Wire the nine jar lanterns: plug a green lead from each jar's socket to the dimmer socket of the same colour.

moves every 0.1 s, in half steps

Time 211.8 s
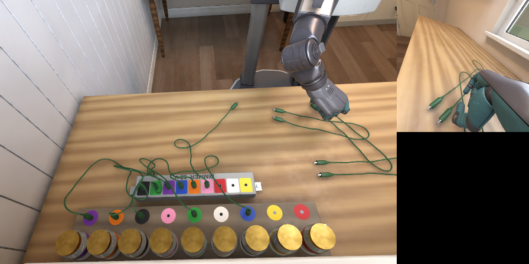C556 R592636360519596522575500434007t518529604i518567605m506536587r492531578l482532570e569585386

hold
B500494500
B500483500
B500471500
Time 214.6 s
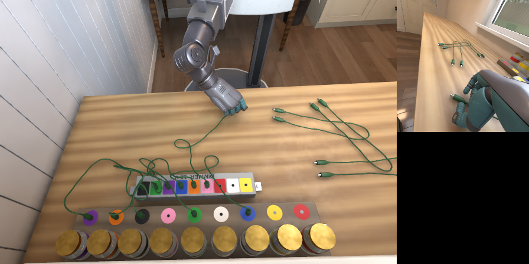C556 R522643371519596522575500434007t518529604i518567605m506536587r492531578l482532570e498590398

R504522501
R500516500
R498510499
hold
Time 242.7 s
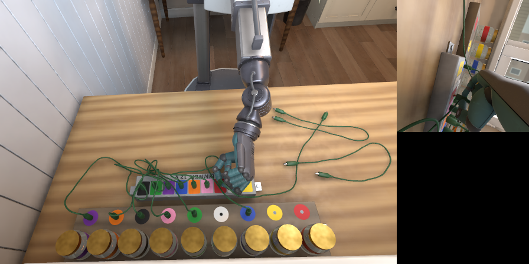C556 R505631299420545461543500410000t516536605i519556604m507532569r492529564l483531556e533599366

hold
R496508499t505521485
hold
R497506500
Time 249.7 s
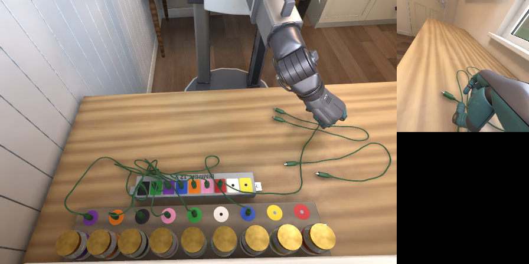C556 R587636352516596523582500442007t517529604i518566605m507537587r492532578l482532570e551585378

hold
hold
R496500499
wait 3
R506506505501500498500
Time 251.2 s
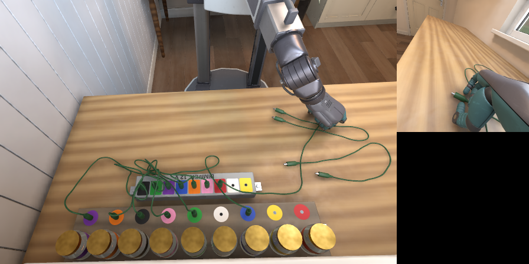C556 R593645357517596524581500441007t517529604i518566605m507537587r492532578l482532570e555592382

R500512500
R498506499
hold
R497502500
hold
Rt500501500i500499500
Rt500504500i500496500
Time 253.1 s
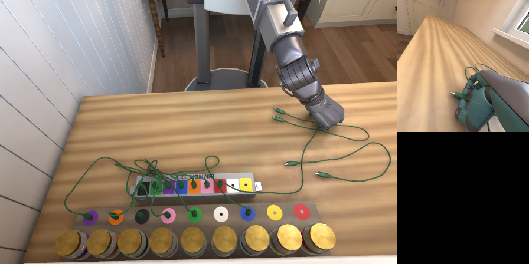C556 R593646357517596524581500441000t518536604i520558603m507533580r492530572l483531564e556593382

Rt501508494i500492495m500499496r500499496l501499496
Rt501503497i501495498m500499496r500499496l501500496
Rt500503497m500499496r500499496
Rm500499496r500499496l500500498
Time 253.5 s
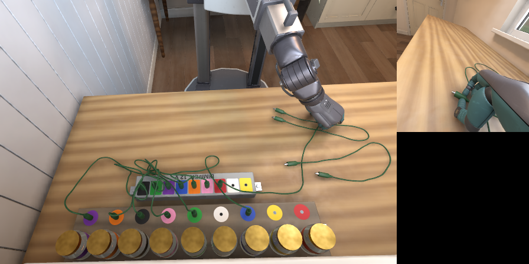C556 R593646357517596524581500441000t519537603i519559604m507532576r492529568l484530559e556593382

Ri501494497m500499496r500499496l500500498
hold
Rm500500497r500500497l500501499
R497496497
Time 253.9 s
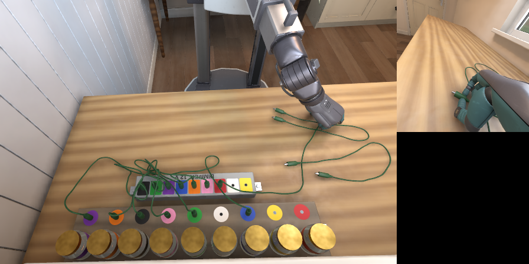C556 R593646357517596524581500441000t519537603i519559604m507532572r492528565l483531557e556593382

R490476481497500500500
R480456462492498504500m500501498r499501498l501500500
R469454443482496509500
R464460431473494514500
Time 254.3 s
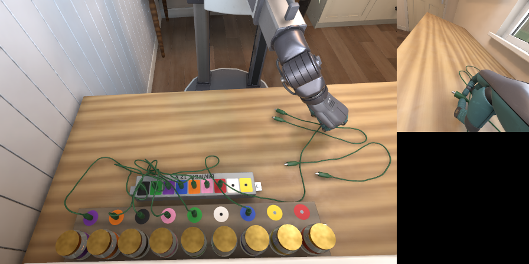C556 R588638348513598515582498443000t519537603i519559604m507532570r492529564l483531557e554587378

R462468424469492516500i501494496
R462474427467492517500i501493496
R460478423467492517500t500505496i502491495
R459480424467492517500t500510495i503487493
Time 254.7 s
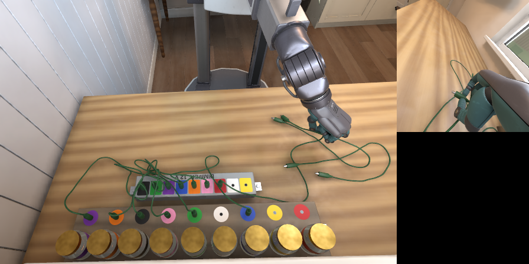C556 R580633331500600493586496448000t519537603i519559604m507533570r492529564l483531556e551581371

R459480424467492517500t500511494i503486492
R462482424465492517500t500513492i503485490
R462484424465492517500t501516490i504484489
R461486425467492517500
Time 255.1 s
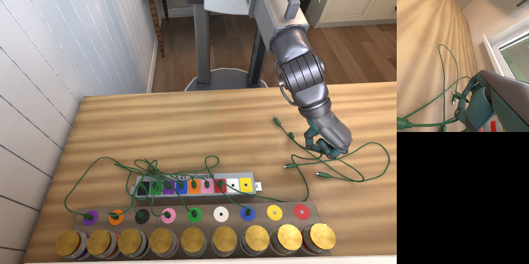C556 R571629314489594469589496455000t518536604i519557604m507532570r492529564l483531556e549579365

R459486424467492517500
R460486423465492517500
R460486423465492517500
R461488425467492517500
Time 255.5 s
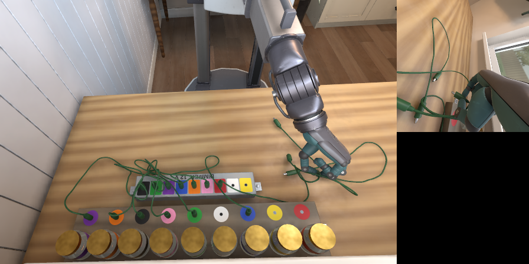C556 R563625297480582447592497461000t518536604i519557604m507532570r492529564l483531556e545580358

R461490425467492517500
R462492430469492516500
R468498439475494511500
R473504451484496507500
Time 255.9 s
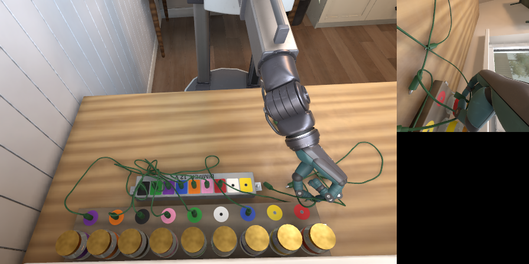C556 R555624283476568431594500466000t518536604i519557604m507532570r492529564l483531556e541584350

R483504470t501514491i503486490r500500498
R493500489496500502500t500510494i502490494
Rt500508495i501492495
Ri501492495
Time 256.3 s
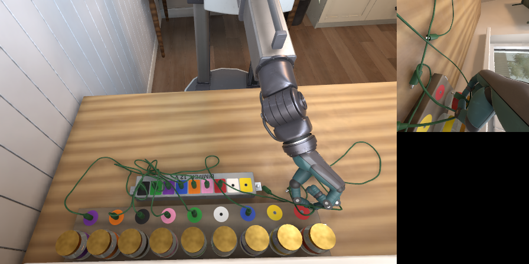C556 R554624280475566429594500467000t518536604i519558604m507532570r492529564l483531556e539585347

R500500500
hold
hold
hold
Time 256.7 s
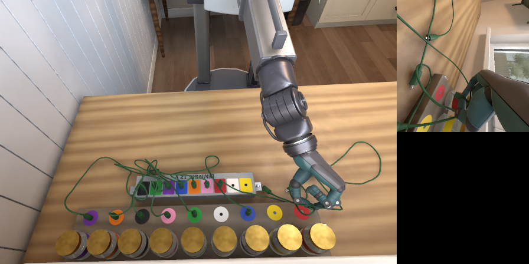C556 R554624280475566429594500467000t518536604i519558604m507533570r492529564l483531556e539585347

R498512499486500504500t501509495i502490494
R497522497475500508500t501510494
R497526497471500510500t501511494i503488493
R497522497474500509500t501510494i503489493
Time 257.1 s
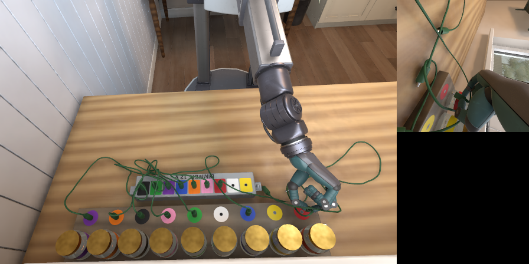C556 R554628280472552419594500467000t518536604i519557604m507532570r492529564l483531556e541592351

R496520499482500506500
R497518500489500504500
R497512500
R497510500
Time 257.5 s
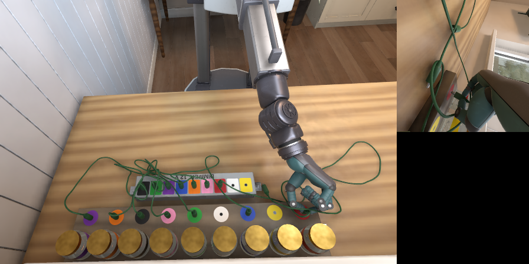C556 R554631279470546416594500467000t518536604i519557604m507532570r492529564l483531556e541599353

R497508503
R502506507
R502506510
R502506510t502512493i503487492
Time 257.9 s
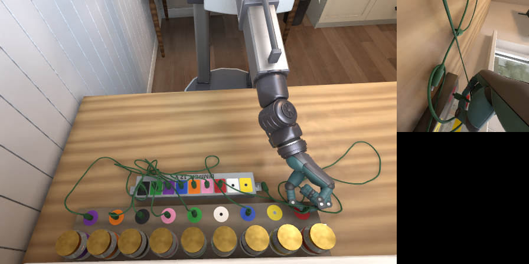C556 R554632281470546416594500467000t517536604i519557604m507532570r492529564l483531556e541600354

R501506506t502514491i503486490
R500506500t502516490i503484489
Rt503518488i504483488
R497504497t503520486i504482486
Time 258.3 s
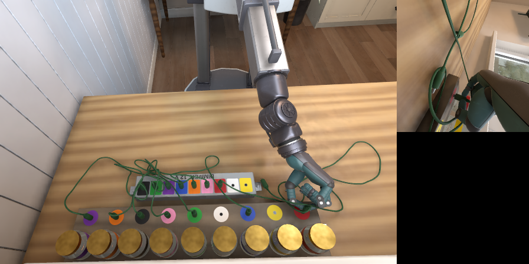C556 R554632282471546416594500467000t516536605i519556604m507532570r492529564l483531556e542600355

Rt504521485i504481485
hold
hold
R497508497t504524481i505479481
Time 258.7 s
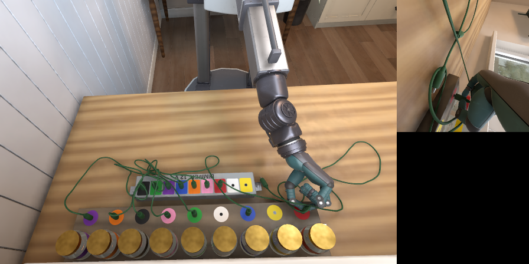C556 R554632282471546416594500467000t516536605i519556604m507532570r492529564l483531556e542600355

R497514497t505528477i506476477
R497520497t506528476i507475476
R498522496t506529475
Ri507475475
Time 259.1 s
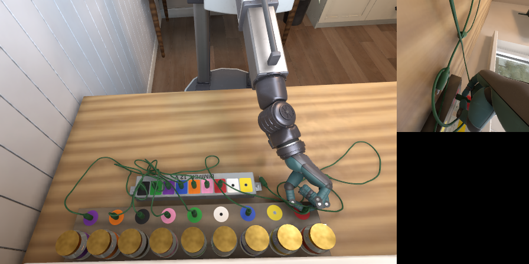C556 R554634281470545416594500467000t514538604i519557604m507533570r492529564l483531556e542602355

R498516499500500500500
hold
hold
hold
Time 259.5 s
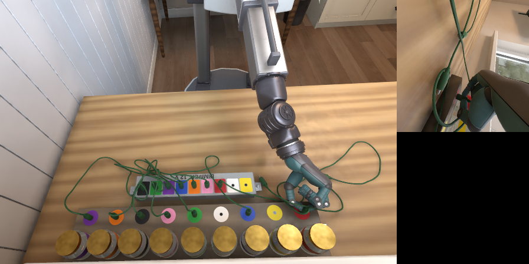C556 R554634281470546416594500467000t514538604i519558604m507533570r492529564l483531556e542602355

R500506497
R498500499
R498496499
R498494499
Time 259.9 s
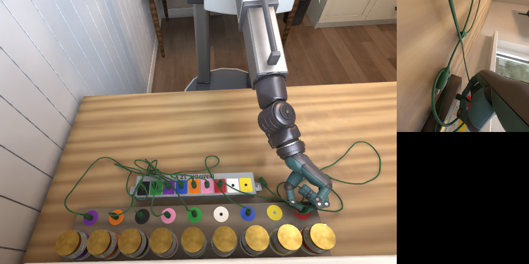C556 R554634281470546416594500467000t515538605i519557604m507533570r492529564l483531556e541602355

hold
Rt506526477i506475477
R500498500
Rt506528475i507474475
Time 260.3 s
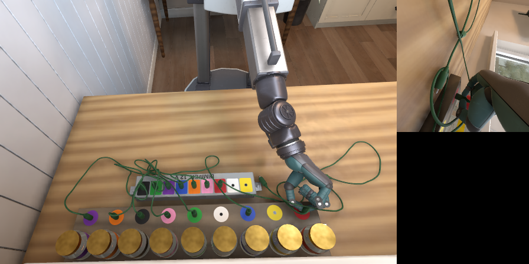C556 R554634281470545416594500467000t516538605i519557604m507533570r492529564l483531556e541601355

hold
hold
hold
R498500499t506527477i507475477m500500501r500500499l500500501
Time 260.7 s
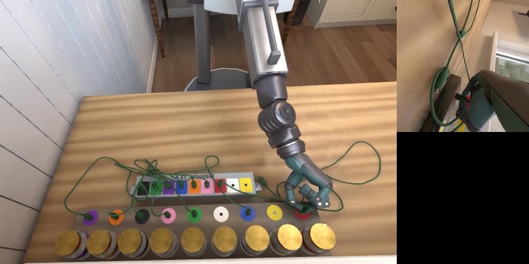C556 R554634281470545416594500467000t516538605i519557604m507533570r492529564l483531556e541601355

Rt504517486i504484487m500500505r500500503l500500505
Rt502502496i500500498m499502514r499501507l500501512
R499498502t501492499i499509501m500502510r499502513l500501509
R503494513t501491500i499510502
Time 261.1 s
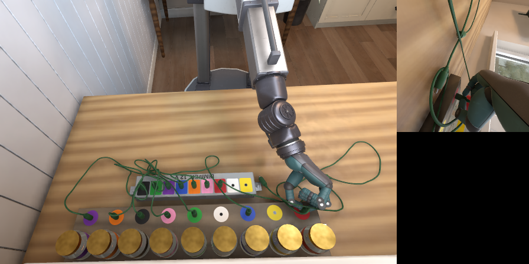C556 R554633282470545416594500467000t517535603i519561604m507534581r492530574l482531565e541601355

R506490521t500490501i498510502m500501503r500502506l500501502
R506490524t500496501i499504501m500501503r500501502l500501505
R505492522t501500500i499500500
R504496514i500498500m500501503
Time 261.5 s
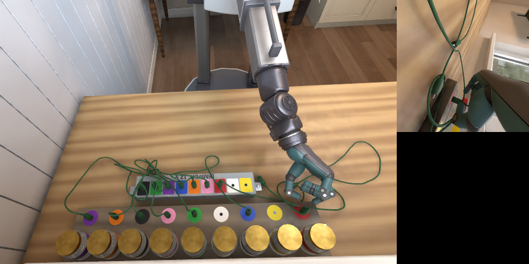C556 R556631287470545416594500467008t518528605i518567605m507535584r491531578l482532570e543599360

Rm499501503
R500500500
hold
R499496502m500501501
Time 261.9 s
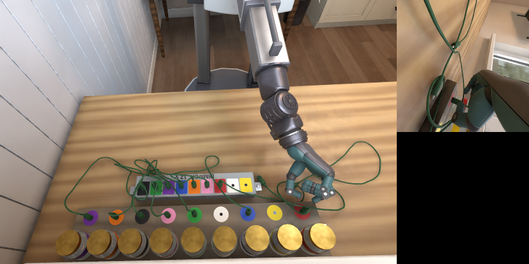C556 R556631287470545416594500467007t518529604i518566605m506536586r491531578l482532570e543599361

R503482513
R508468525
R517462530508500496500
R525470529516500493500
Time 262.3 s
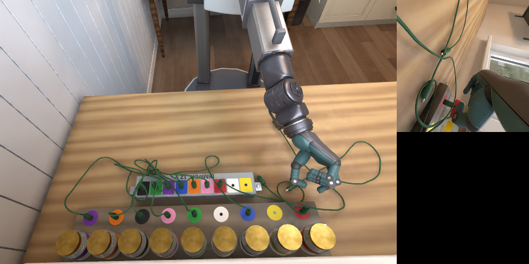C556 R559625292471549418594500467007t518529604i518566605m506536587r491531578l482532570e545594364

R537482528523502491500
R547498528529502490500
R555504528534502487500
R557510529536502485500
